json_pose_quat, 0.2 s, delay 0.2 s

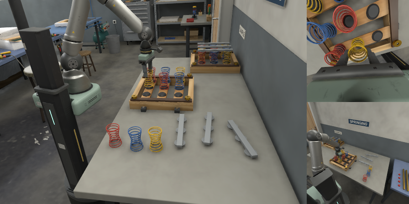R 256 -346 146, 0 0 -100, -100 1 0, 55. Base. Camera -841 -911 628, 79 39 -48, 41 -91 -6
{"arm": {"position": [0.256, -0.346, 0.146], "rotation": [0.000, 0.705, -0.709, 0.002], "gripper": 0.055}, "base": [0.000, 0.000, 0.000]}

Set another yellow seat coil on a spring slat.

{"arm": {"position": [0.256, -0.347, 0.132], "rotation": [-0.002, 0.705, -0.709, 0.002], "gripper": 0.045}}
